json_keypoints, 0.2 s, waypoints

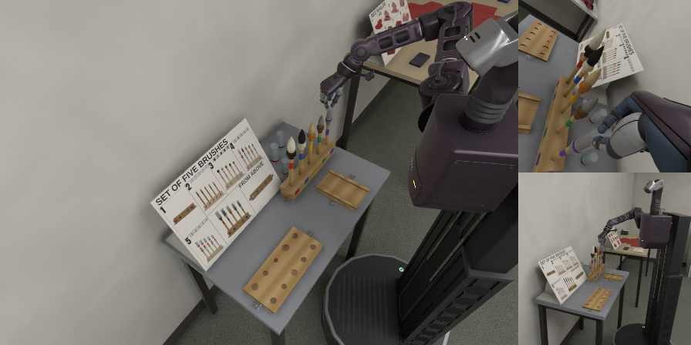R 320 -395 248, 0 0 -100, 85 53 0, 0, tips 12 32 104, 13 51 106, 5 37 62, -8 34 55, -18 33 50. Base. Camera 347 572 1058, 16 -61 -77, -98 -17 -7
{"arm": {"points": [320.8, -395.3, 367.8, 312.0, -400.7, 247.9, 328.9, -390.1, 247.8], "thumb": [12.0, 31.8, 103.9], "index": [13.0, 50.5, 105.9], "middle": [5.2, 36.6, 62.3], "ring": [-8.2, 33.6, 55.2], "little": [-18.2, 32.8, 49.8]}, "base": [0.0, 0.0, 0.000]}

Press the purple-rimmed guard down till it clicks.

{"arm": {"points": [321.5, -396.8, 370.2, 312.0, -402.1, 250.2, 329.6, -391.0, 250.2], "thumb": [12.9, 28.6, 105.3], "index": [13.0, 48.5, 104.9], "middle": [5.2, 36.6, 62.0], "ring": [-8.0, 33.7, 55.5], "little": [-18.1, 32.9, 49.8]}, "base": [0.1, 0.2, 0.000]}
